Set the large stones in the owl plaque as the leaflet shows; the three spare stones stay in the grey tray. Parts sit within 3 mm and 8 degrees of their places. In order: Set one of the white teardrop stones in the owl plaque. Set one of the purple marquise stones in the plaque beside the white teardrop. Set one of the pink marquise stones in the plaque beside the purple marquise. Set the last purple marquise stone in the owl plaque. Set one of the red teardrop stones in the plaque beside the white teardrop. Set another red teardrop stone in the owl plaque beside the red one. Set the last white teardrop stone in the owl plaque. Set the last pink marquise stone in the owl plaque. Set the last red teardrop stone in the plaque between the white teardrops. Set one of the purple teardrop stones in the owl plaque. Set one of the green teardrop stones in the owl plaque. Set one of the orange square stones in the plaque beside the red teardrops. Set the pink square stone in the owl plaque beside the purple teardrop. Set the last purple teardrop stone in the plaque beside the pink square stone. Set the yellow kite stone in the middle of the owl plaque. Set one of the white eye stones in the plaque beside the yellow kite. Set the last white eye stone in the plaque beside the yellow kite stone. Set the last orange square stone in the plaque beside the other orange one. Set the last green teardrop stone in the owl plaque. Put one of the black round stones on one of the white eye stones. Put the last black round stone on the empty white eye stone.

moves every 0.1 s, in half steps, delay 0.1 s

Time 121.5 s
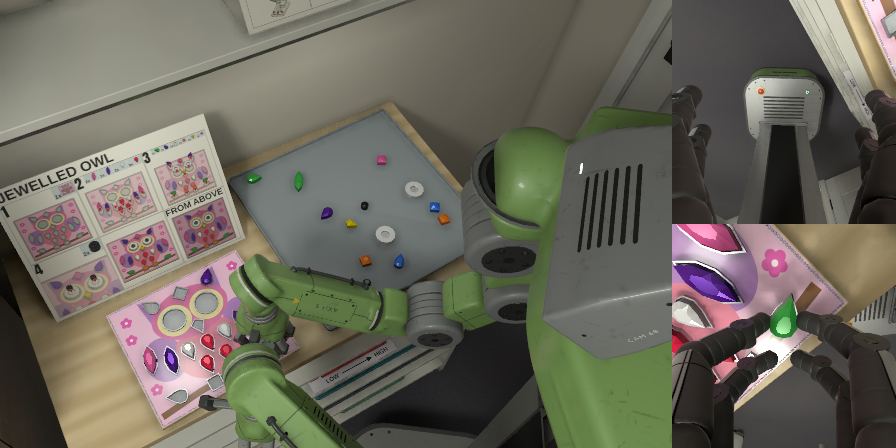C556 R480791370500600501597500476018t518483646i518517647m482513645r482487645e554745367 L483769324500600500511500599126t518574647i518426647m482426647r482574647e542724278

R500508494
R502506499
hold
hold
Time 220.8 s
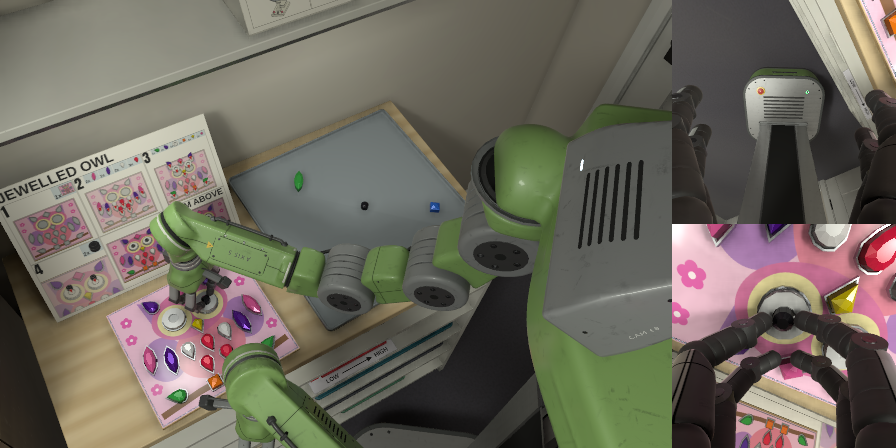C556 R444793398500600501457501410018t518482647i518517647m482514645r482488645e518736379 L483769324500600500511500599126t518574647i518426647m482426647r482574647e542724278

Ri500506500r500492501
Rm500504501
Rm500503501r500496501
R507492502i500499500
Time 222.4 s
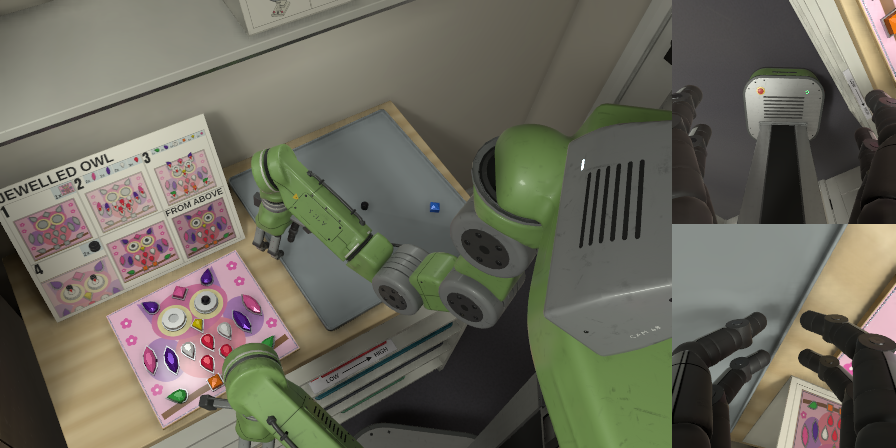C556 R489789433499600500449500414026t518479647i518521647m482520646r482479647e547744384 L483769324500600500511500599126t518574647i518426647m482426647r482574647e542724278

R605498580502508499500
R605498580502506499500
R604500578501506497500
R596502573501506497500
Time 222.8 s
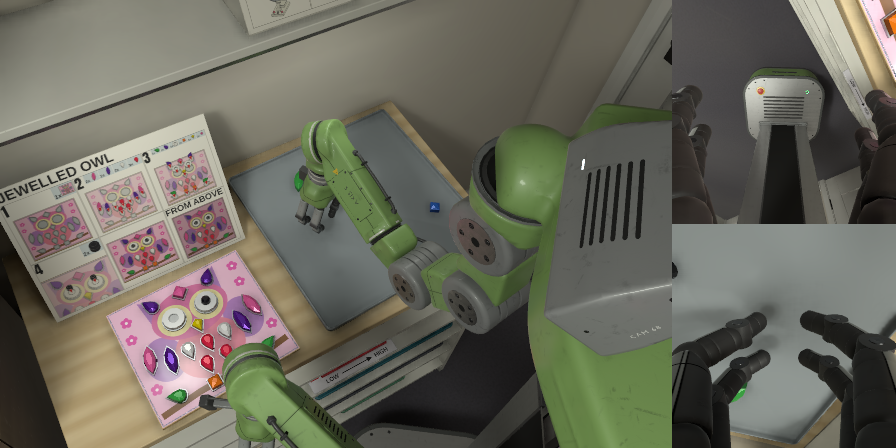C556 R511789450499600500445499417026t518479647i518521647m482520646r482479647e553743387 L483769324500600500511500599126t518574647i518426647m482426647r482574647e542724278

R582504562
R563508547501504497500
R543512531
R524512516
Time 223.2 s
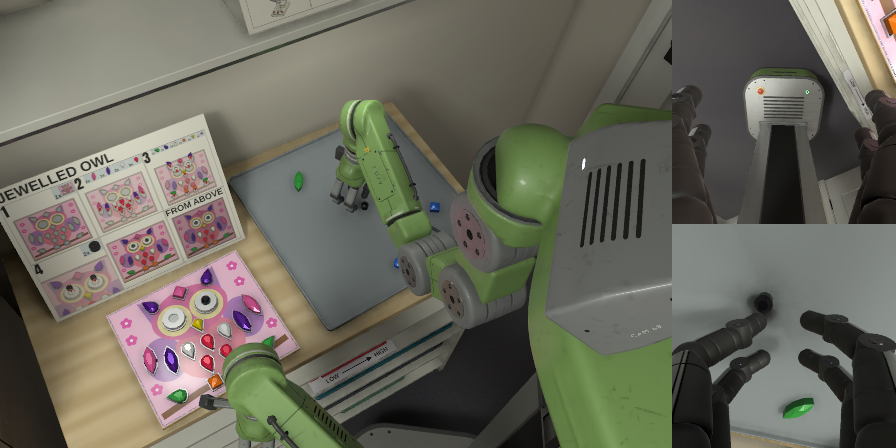C556 R526791462500600500442500419026t518479647i518521647m482520646r482479647e555743392 L483769324500600500511500599126t518574647i518426647m482426647r482574647e542724278

R510508505
hold
R501500497
hold
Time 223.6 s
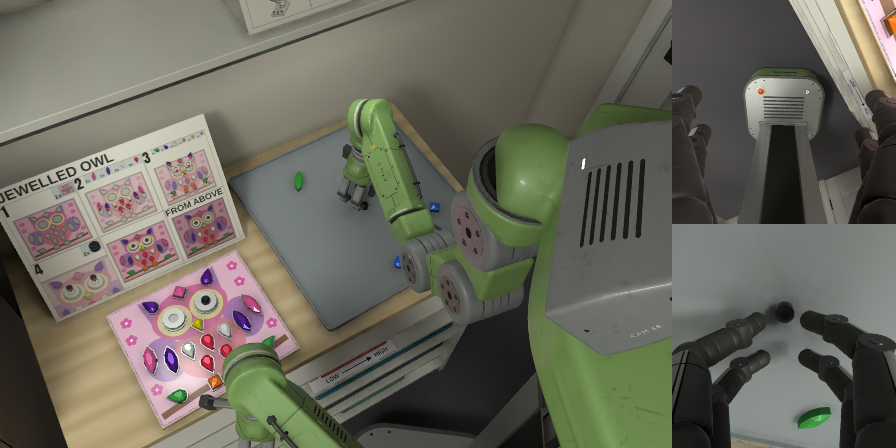C556 R528793463500600500442500419026t518479647i518521647m482520646r482479647e555743392 L483769324500600500511500599126t518574647i518426647m482426647r482574647e542724278

hold
hold
R499510498
R499522498
R499522498
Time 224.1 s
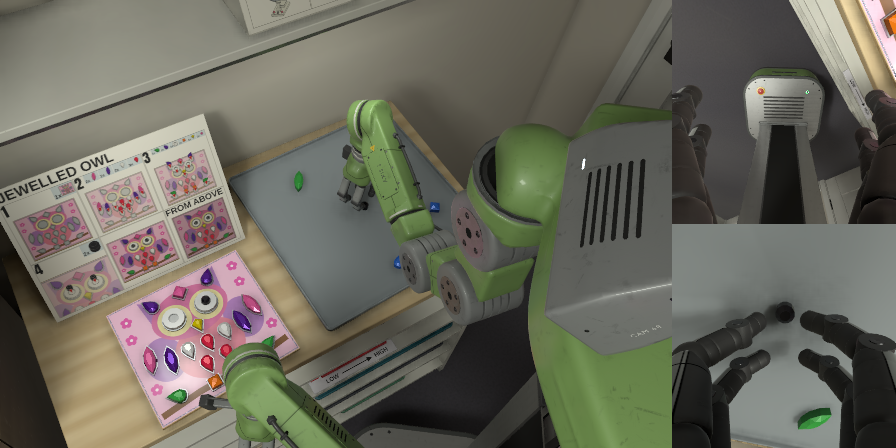C556 R528794463500600500442500419026t518479647i518521647m482520646r482479647e555744392 L483769324500600500511500599126t518574647i518426647m482426647r482574647e542724278

R499514498
R501506497501500502500
hold
hold
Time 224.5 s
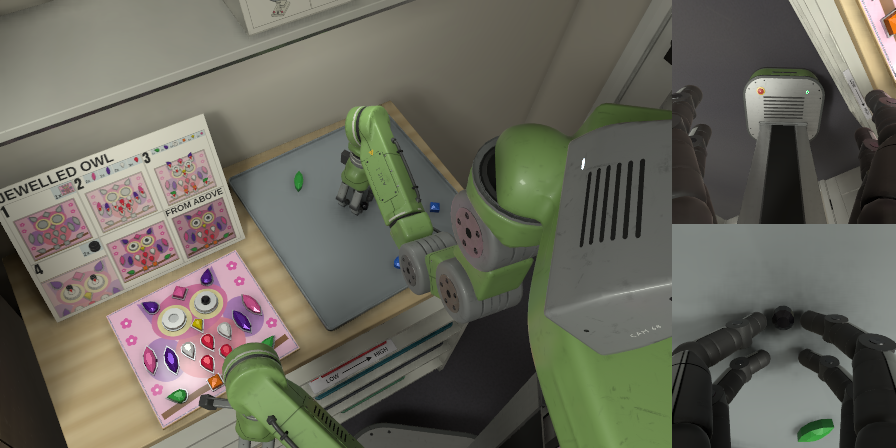C556 R528798463500600500442500419026t518479647i518521647m482520646r482479647e556744392 L483769324500600500511500599126t518574647i518426647m482426647r482574647e542724278

hold
Rt500504500i500497500m500498500r500503500
Rt500506500i500495500m500496500r500505500
Rt500506500i500495500m500495500r500505500
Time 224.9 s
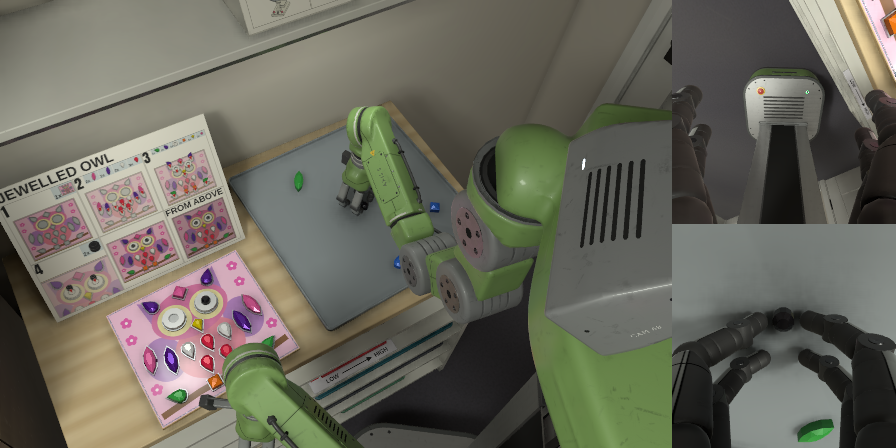C556 R528797463500600500442500419021t518482647i518519647m482519646r482481647e556744392 L483769324500600500511500599126t518574647i518426647m482426647r482574647e542724278

Rt500506500i500495500m500495500r500505500
Ri500495500m500495500r500504500
Rt500503499i500496499m500498499r500503499
R501496497t500503498i500495498m500498499r500503498
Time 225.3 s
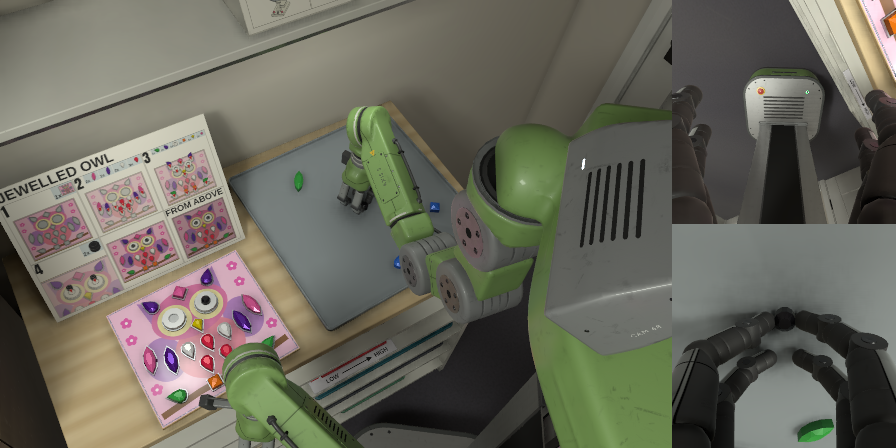C556 R528797463500600500442500419014t518486647i518516647m482514646r482486647e556744392 L483769324500600500511500599126t518574647i518426647m482426647r482574647e542724278

R501486497
R499474498
R491466492
R479464481
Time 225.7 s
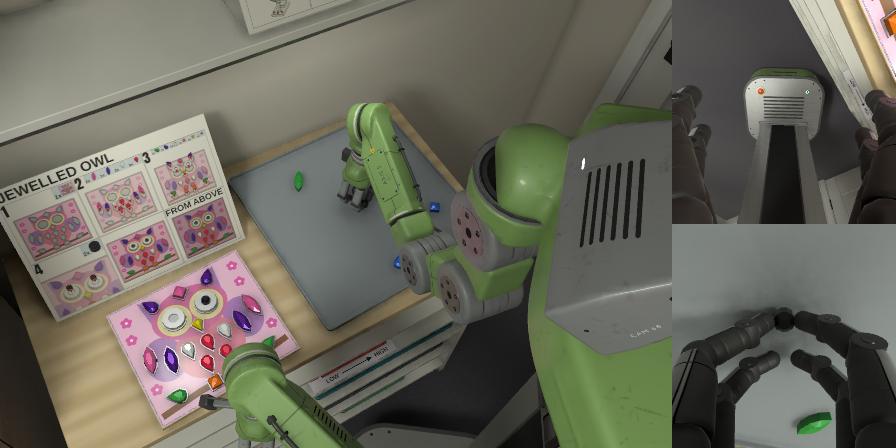C556 R527793463500600500442500419014t518486647i518516647m482513646r482489645e555743392 L483769324500600500511500599126t518574647i518426647m482426647r482574647e542724278

R460470464500498500500
R438476450500496500500
R416486434500496500500
R403494424498496501500
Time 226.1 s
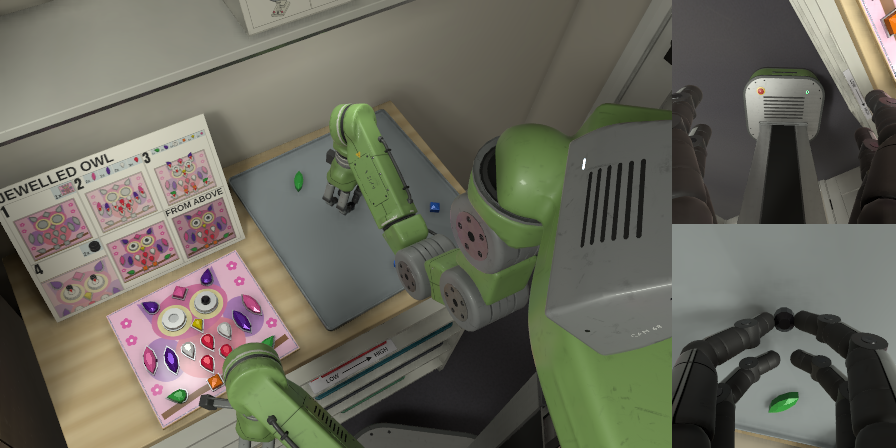C556 R514788453500600501444501417014t518486647i518516647m482513646r482489645e553743388 L483769324500600500511500599126t518574647i518426647m482426647r482574647e542724278

R395498420498494501500
R393498418498494501500
R394498416499494503500
R394498416499494503500
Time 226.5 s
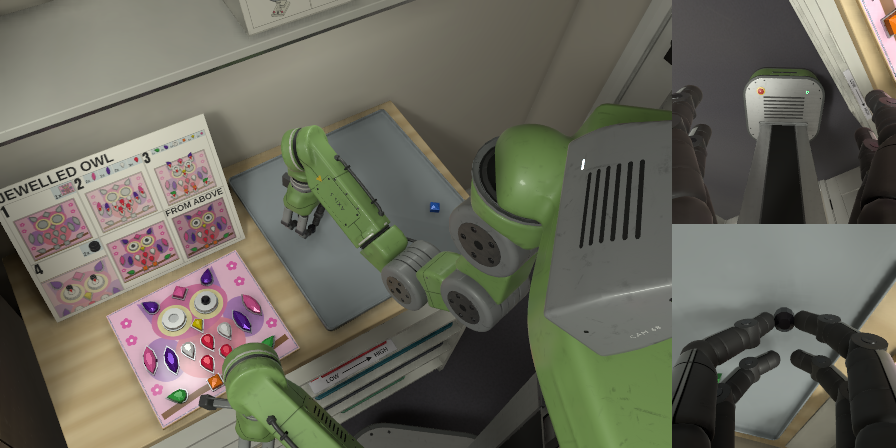C556 R492788436501600501447501415014t518486647i518516647m482513646r482489645e546743384 L483769324500600500511500599126t518574647i518426647m482426647r482574647e542724278

R394498416
R395498418499496503500
R395498418499494503500
R395498418501494502500
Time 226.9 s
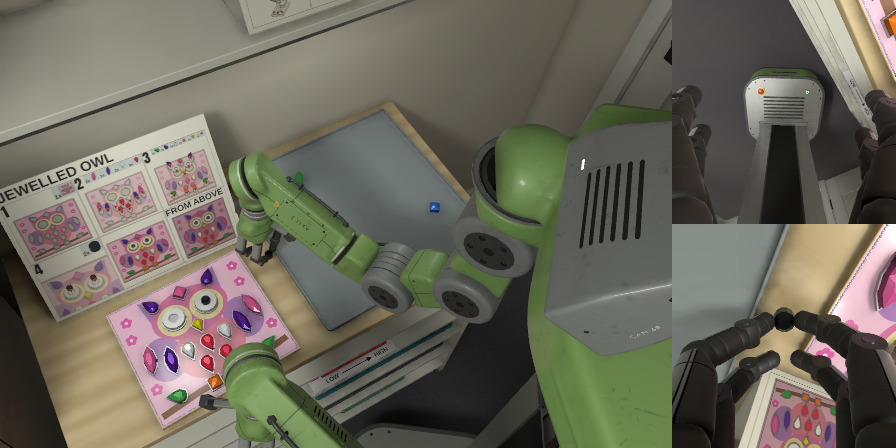C556 R469788419501600500450501413014t518486647i518516647m482513646r482489645e535742383 L483769324500600500511500599126t518574647i518426647m482426647r482574647e542724278

R393498418501494502500
R392498416499494503500
R395496418499494503500
R397496419499494503500
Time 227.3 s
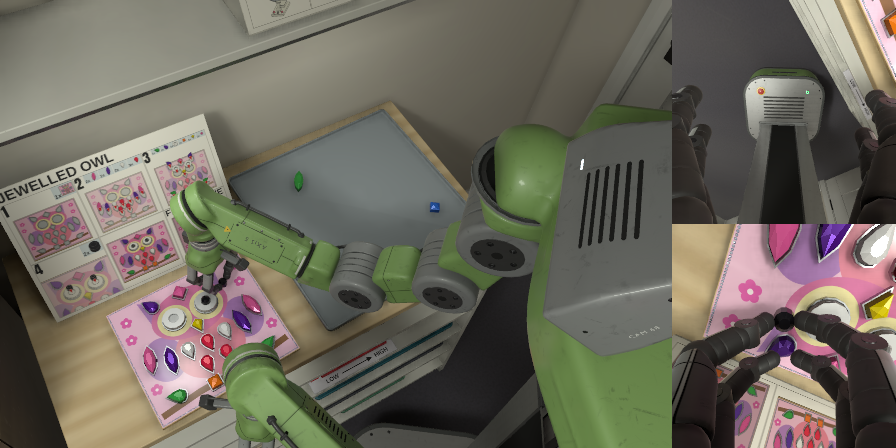C556 R447789402501600501454501411014t518486647i518516647m482513646r482489645e520736380 L483769324500600500511500599126t518574647i518426647m482426647r482574647e542724278

R408496428
R425496442499498503500
R448496462499498503500
R469498476
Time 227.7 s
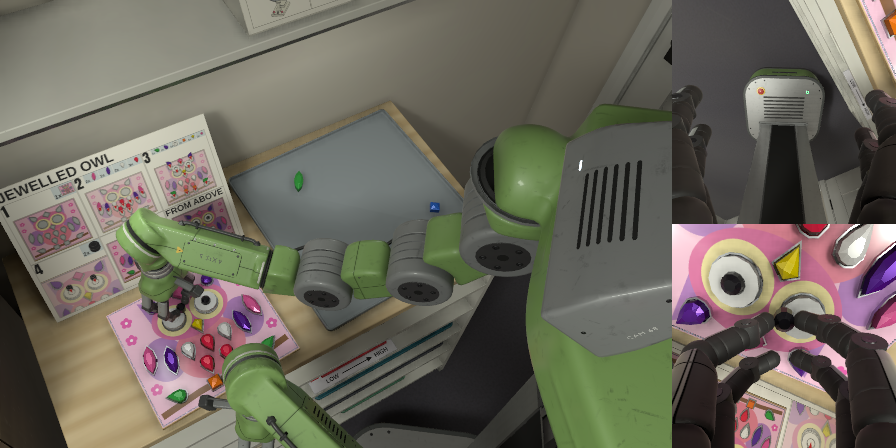C556 R430788389501600500456501410014t518486647i518516647m482513646r482489645e506728376 L483769324500600500511500599126t518574647i518426647m482426647r482574647e542724278

R488502489
R497504497
R500504500
R502502499501500502500
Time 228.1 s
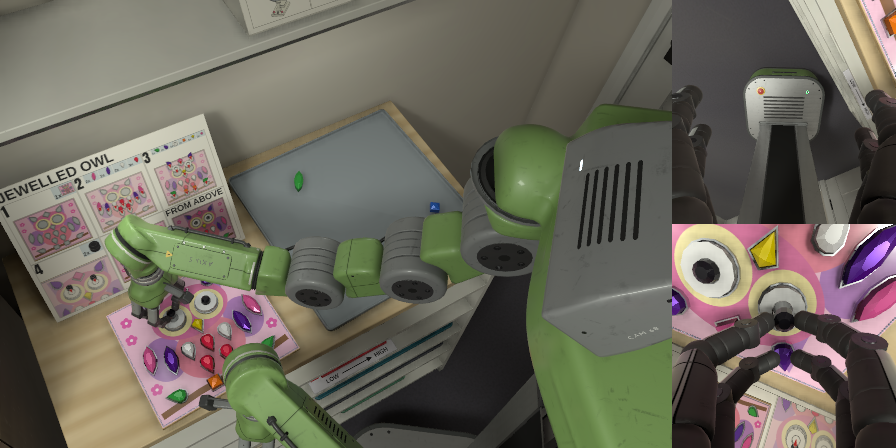C556 R428789388500600500456500410014t518486647i518516647m482513646r482489645e505727376 L483769324500600500511500599126t518574647i518426647m482426647r482574647e542724278

hold
hold
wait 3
R503498501
hold
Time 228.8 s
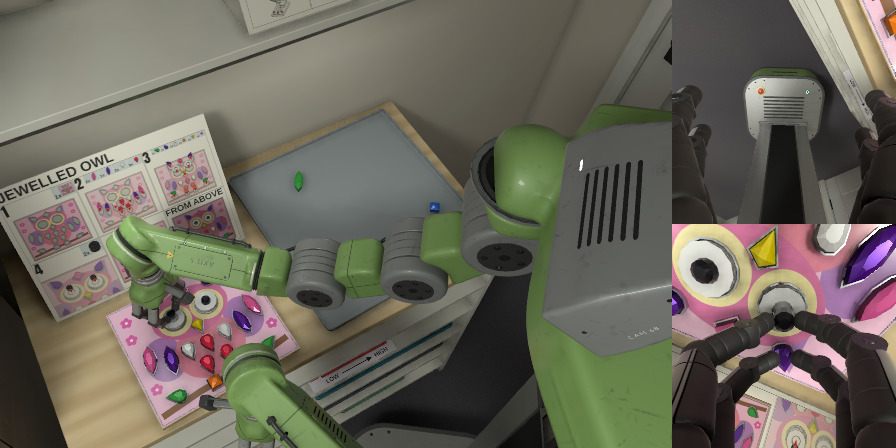C556 R428790388500600500456500410014t518486647i518516647m482513646r482489645e505727376 L483769324500600500511500599126t518574647i518426647m482426647r482574647e542724278

hold
hold
R504508499
R506516500
R504518501
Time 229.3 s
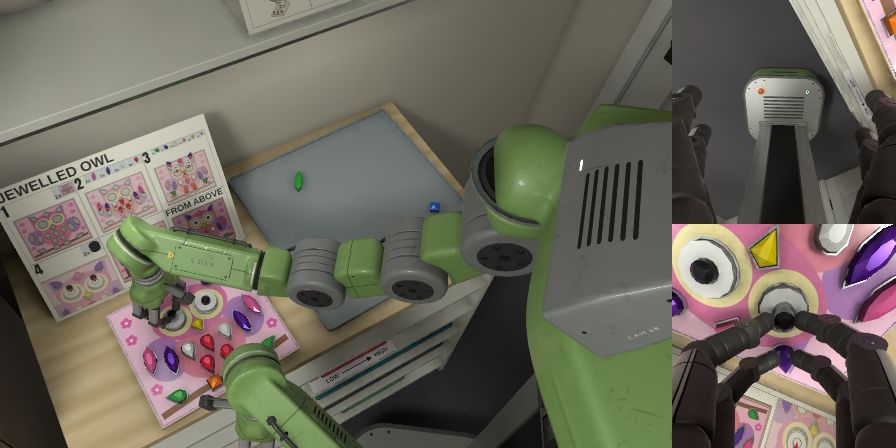C556 R429791388500600500456500410014t518486647i518516647m482513646r482489645e505728376 L483769324500600500511500599126t518574647i518426647m482426647r482574647e542724278

R502512499
hold
hold
hold
